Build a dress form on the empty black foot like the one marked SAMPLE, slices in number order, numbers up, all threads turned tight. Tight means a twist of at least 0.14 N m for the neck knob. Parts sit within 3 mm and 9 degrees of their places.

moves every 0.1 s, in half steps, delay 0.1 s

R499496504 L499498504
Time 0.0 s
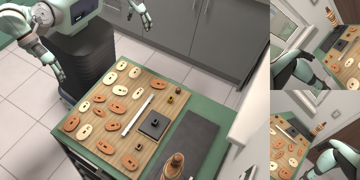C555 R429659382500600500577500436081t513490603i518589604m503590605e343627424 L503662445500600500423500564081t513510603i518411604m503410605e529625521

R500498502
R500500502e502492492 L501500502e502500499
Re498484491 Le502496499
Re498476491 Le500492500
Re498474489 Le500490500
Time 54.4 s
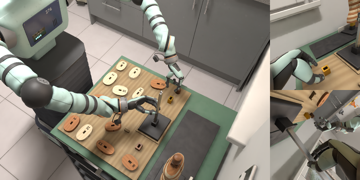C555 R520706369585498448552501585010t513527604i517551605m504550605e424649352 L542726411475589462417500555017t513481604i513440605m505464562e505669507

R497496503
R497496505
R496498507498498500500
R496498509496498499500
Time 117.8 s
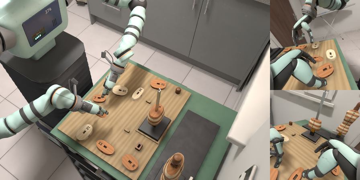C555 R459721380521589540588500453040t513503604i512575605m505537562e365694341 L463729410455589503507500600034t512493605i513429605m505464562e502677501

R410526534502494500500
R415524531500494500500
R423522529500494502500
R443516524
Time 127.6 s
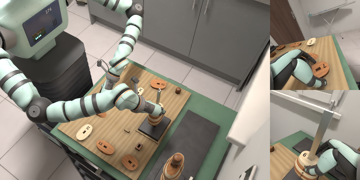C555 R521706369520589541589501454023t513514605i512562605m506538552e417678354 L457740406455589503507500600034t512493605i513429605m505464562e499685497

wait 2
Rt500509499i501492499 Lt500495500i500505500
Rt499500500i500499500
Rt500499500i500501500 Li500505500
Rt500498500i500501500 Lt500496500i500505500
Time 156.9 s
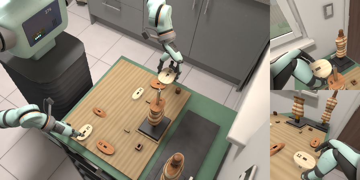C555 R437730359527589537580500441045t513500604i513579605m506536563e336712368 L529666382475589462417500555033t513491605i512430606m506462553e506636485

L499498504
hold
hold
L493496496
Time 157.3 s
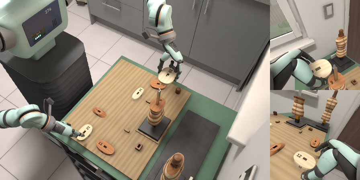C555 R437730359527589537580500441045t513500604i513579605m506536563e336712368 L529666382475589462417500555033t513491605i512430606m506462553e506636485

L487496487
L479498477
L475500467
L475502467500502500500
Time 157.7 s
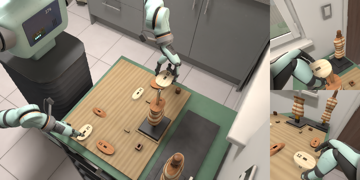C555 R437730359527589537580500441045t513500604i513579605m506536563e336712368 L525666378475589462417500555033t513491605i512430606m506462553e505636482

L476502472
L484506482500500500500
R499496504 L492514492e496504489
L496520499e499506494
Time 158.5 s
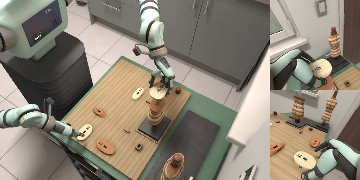C555 R437730359527589537580500441045t513500604i513579605m506536563e336713368 L521676372475589462417500556033t513491605i512430606m506462553e504639476

L500570502
L499568504
L499554504
L500534502
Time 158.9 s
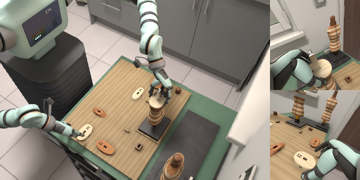C555 R437730359527589537580500441045t513500604i513579605m506536563e336713368 L521691372474589462417500556033t513491605i512430606m506462553e504647476

L500516502
hold
hold
L497498503t500487499i501513499
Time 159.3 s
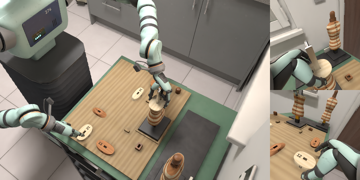C555 R437730359527589537580500441045t513500604i513579605m506536563e336713368 L521695372475589462417500556033t513491605i512430606m506462553e504650476

L498500501t500496500i501504500
L500500502t500501500i500499500
Lt500501500i500499500
Lt500502500i500498500
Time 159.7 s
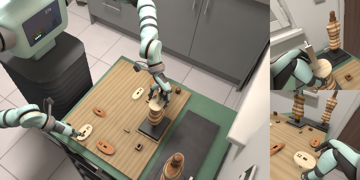C555 R437730359527589537580500441045t513500604i513579605m506536563e336713368 L521695372475589462417500556035t513493605i513429606m506462553e504651476

L499496504t500502500i500498500
L504492511t500506500i500494500m500500501
L510488521t500507500i500494500m500501505
L516484539500502500500i500495500m500502506
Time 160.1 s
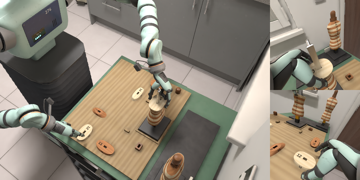C555 R437730359527589537580500441045t513500604i513579605m506536563e336713368 L522694373475589462417500556040t513496605i512425606m506462553e504650476

L520484554500506500500m500501506
L521496560500514500500m500500505e512496556
L518510562500522500500
L515524559500530500500
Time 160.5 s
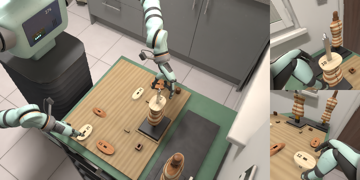C555 R437730359527589537580500441045t513500604i513579605m506536563e336713368 L526693384472589464422501562046t513501605i512421606m506464560e507649486

L512536556500534502500m500500501
L510540554500534502500
L510540552500536500500
L508542553500536500500
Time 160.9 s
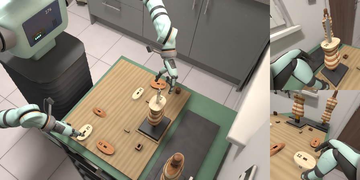C555 R437730359527589537580500441045t513500604i513579605m506536563e336713368 L529702397464589472440500580046t513501605i512421606m506464562e508656497

L508542553500536500500
L509542551500536500500
L508542553500536500500
L508540553500536498500
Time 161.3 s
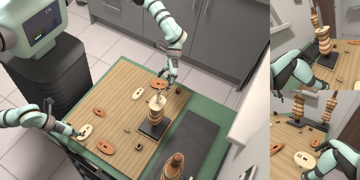C555 R437730359527589537580500441045t513500604i513579605m506536563e336713368 L531712409457589483464500593046t513501605i512421606m506464562e506665501

L509542551502536499500
L509542551502536500500
L509540551500536500500
L507538549500534498500
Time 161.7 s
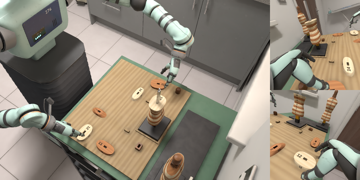C555 R437730359527589537580500441045t513500604i513579605m506536563e336713368 L533722421455589495491501600046t513501605i512421606m506464562e504672499

L506534545502530499500
L504524534502522500500
L501514521502514500500
L500504510502508499500
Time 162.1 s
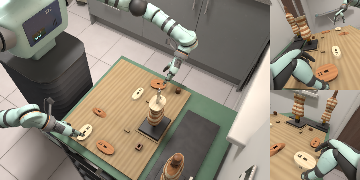C555 R437730359527589536580500441045t513500604i513579605m506536563e336713368 L535729429454589504511501599046t513501605i512421606m506464562e503675493

L497498503
hold
hold
hold
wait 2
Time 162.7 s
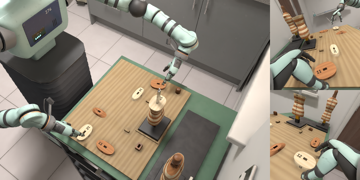C555 R437730359527589537580500441045t513500604i513579605m506536563e336713368 L535729430455589506513500599046t513501605i512421606m506464562e503675491

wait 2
L490504498
L483512494
L478522491
L472532489
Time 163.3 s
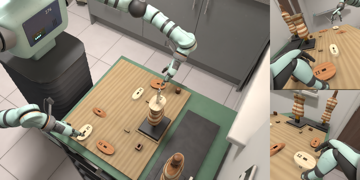C555 R437730359527589537580500441045t513500604i513579605m506536563e336713368 L533732429455589506513500599046t513501605i512421606m506464562e503676492

L476532490
L485526494
L492518498
L496508499
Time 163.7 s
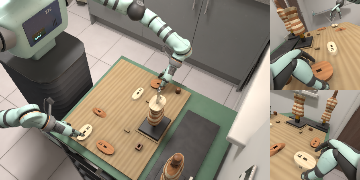C555 R437730359527589537580500441045t513500604i513579605m506536563e336713368 L529739427455589506513500599046t513501605i512421606m506464562e501680492

L498502501
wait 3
Lt499496500i500504500
hold
hold
Lt500496500i500504500
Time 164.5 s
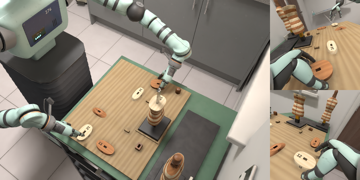C555 R437730359527589537580500441045t513500604i513579605m506536563e336713368 L529740427455589506513500599041t512498605i512425606m506464562e500681491

hold
Lt500497500i500504500
Lt500497500i500504500
Lt500497500i500504500
Lt500501500i501500500
Lt501494500i501506500
Lt501488500i501512499m500500497
Lt501483499i501516498
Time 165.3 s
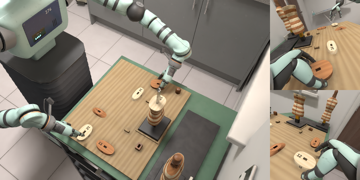C555 R437730359527589537580500441045t513500604i513579605m506536563e336713368 L529740427455589506513500599036t512495605i513429606m506464562e500681491

L498490500
L498480500500498500500t501482498i501517498m500500497
L497464493500492500500
L497444485498484500500m500500497
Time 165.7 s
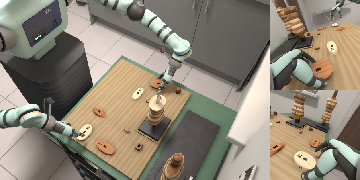C555 R437730359527589537580500441045t513500604i513579605m506536563e336713368 L529738426455589506512500599033t513493605i513431605m506464559e501680492

L497432477498474500500m500500497
L497426469500468502500
L498424465500464502500
L497424462500462500500m500499498
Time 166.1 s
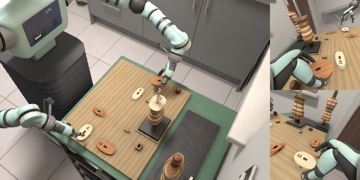C555 R437730360527589537580500441045t513500604i513579605m506536563e336713368 L529725421455589498494500600033t513493605i513430605m506463555e503675500

L497424462498462500500
L497422462498462500500
L497422462500462502500
L497422460500464502500
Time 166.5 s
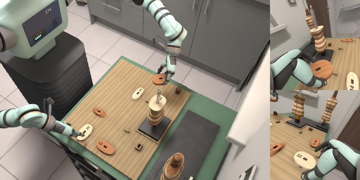C555 R437730359527589537580500441045t513500604i513579605m506536563e336713368 L529708411458589485465500594034t513493605i513430605m506463553e506666505

L497424460498464500500
L497424462498462500500
L495422462500462500500
L495422462500462500500
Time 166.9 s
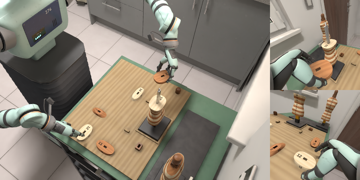C555 R437730359527589537580500441045t513500604i513579605m506536563e336713368 L529692402464589473440500580034t513493605i513430605m506462553e508655503

L497424460500462500500
L497426460500464500500
L495432458500468500500
L498442456500476500500
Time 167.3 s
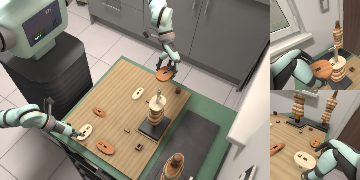C555 R437730359527589537580500441045t513500604i513579605m506536563e336713368 L528675392473589464420500560034t513493605i513430605m506462553e508642496

L499456461498486500500
L499474471
L498486483
hold
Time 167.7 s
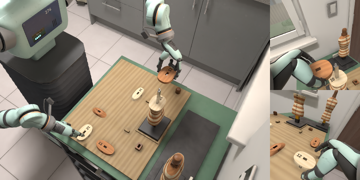C555 R437730359527589537580500441045t513500604i513579605m506536563e336713368 L529666383477589461413500550034t513493605i513430605m506462553e506637486

hold
hold
hold
hold
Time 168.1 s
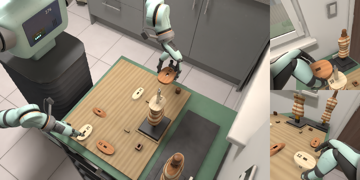C555 R437730359527589537580500441045t513500604i513579605m506536563e336713368 L529666383477589460413500550034t513493605i513430605m506462553e506637485

L500498502
L501498504
Lt500483498
hold
L498496501
R500498502
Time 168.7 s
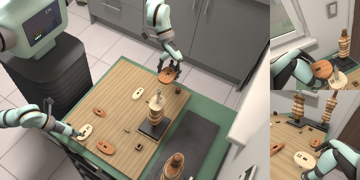C555 R437730359527589537580500441045t513500604i513579605m506536563e336713368 L529666383477589460414500550034t512493605i513430605m506462553e506637485

R505504503 L493496494500498500500
R515512508 L489498487
R522524509 L483498477500498500500
R527532508 L477498468500496500500
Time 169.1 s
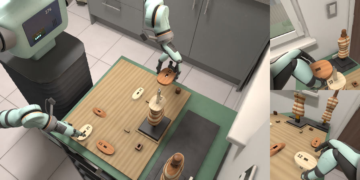C555 R439731360527589537581500441045t513500604i513579605m506536563e338714369 L528666381477589460413500550034t512493605i513430605m506462553e506637484

R521532507 L473498465
R513526507 L474500469500498500500
R505516505 L482506479
R500510502 L488512489
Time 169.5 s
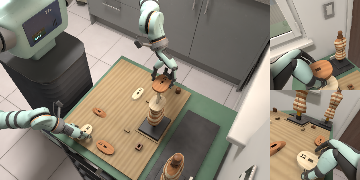C555 R444739361527589537581500441045t513500604i513579605m506536563e341717372 L523667373478589460412499548034t512493605i513430605m506462553e504636476

L493518496
L498522501
L500528502
L500538502
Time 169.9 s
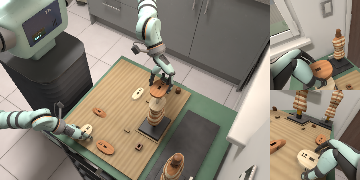C555 R444740361527589537580500441045t513500604i513579605m506536563e341717372 L521671371478589460412500547034t512493605i513430605m506462553e503638475

L499552504
L499562504
L499560504
L498552501
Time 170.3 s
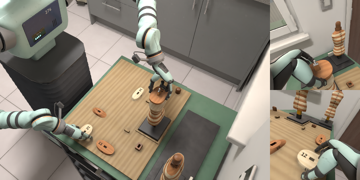C555 R444740361527589537580500441045t513500604i513579605m506536563e341717372 L521683371478589460412500547034t512493605i513430605m506462553e504645475

L498532501
L499514504
hold
hold
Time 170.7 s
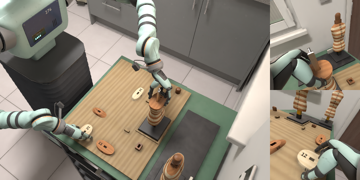C555 R444740361527589537580500441045t513500604i513579605m506536563e341717372 L521691371478589460412500547034t512493605i513430605m506462553e504650475

hold
Rt500504500i500498500 Lt500487499i501513499
Rt500506500i500495500 Lt500496500i500504500
Lt500501500i500499500
Rt500505500i500496500 Lt500501500i500499500
Rt500504500i500496500 Lt500502500i500498500
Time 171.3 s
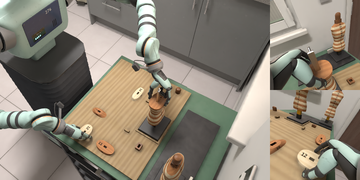C555 R444740361527589537580500441039t513504604i513575605m506536563e341717372 L521691372478589460412500547035t512494605i512429605m506462553e504650475

Rt500504500i500495500 Lt500502500i500498500
Rt500504500 Lt500506500i500494500m500500501
Rt500504500i500495500 Lt500505500m500501505
Rt500501500i500499500 Lt500503500m500501506
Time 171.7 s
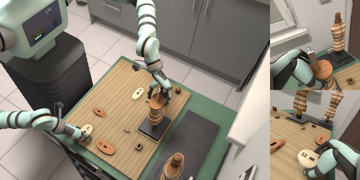C555 R444740361527589537580500441033t513508604i513570605m506536563e341717372 L521691372478589460412500547041t512498605i512425606m506463554e504650475

Rt500506500i500493500m500500499 Lt501501500m500501506
Rt501513499i501487499m500500497 Lt501500500m500500505
Rt501517498i501483498
R500496502m500500497
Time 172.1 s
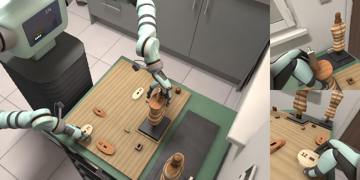C555 R444740361527589537580500441030t513510604i513569606m506536561e341717372 L521691372478589460412500547044t513500605i512422605m506464561e504650475

R501488502t501518498i501482497m500500497 L504494511e501492504
R506476501 L511492523
R520456501m500500497 L515488542
R535438500 L513492559
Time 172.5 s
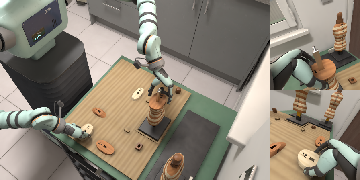C555 R445737361527589537580500441030t513510605i512568605m506536558e342716372 L523690375478589460412500547044t513500605i512422605m506463562e505648477

R552428498 L501510568500502500500
R566424497500498500500m500500497 L483534572500504500500
R571422496e598482457 L471554571502506500500
R569420496 L463566569502508500500
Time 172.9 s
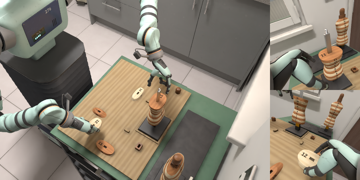C555 R458722360526589537581500441030t513510605i512568605m506536555e357714362 L522695389478589460413500549044t513500605i512422605m506463562e507650491

R569420496498498500500 L457572568500508500500
R571422496t500518497m500501499 L457572568500506502500
R571422496500498500500 L457572568501506502500
R569420496 L457572568500508500500
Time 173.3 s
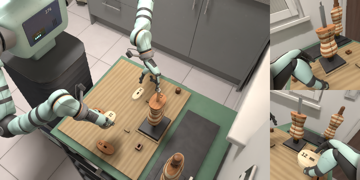C555 R474705359526589537582500442030t513510605i512568605m506537553e378707354 L513712404476589462415500553044t513500605i512422605m506463562e507658506

R569420496 L460568565500506500500e486532552
R568420497500498498500 L464562559500506500500
R568422497e582444501 L471546545
R569422496 L481528528
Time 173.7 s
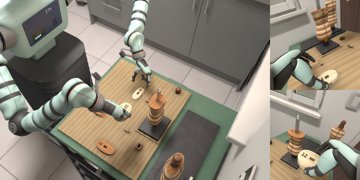C555 R490688358525589538583501444030t512510605i512568605m506537553e397694350 L505727418475589463418501557044t513500605i512422605m506463562e504666518

R569424496499498498500 L491512514501502502500
R566428497
R559440502 L498498500
R552452506
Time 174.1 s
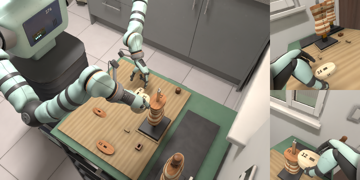C555 R506672358524589538583501445030t512510605i512568605m506537553e414679351 L504730421473589463418500558044t513500605i512422605m506463562e503668521

R537468509
R521482507
R507492504
R500496500
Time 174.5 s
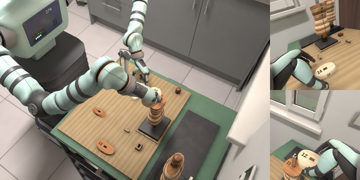C555 R513666359525589538583501445030t512510605i512568605m506537553e422670355 L504730421473589463418499558044t513500605i512422605m506463562e503668521

hold
hold
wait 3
R494496499 L496496499
hold
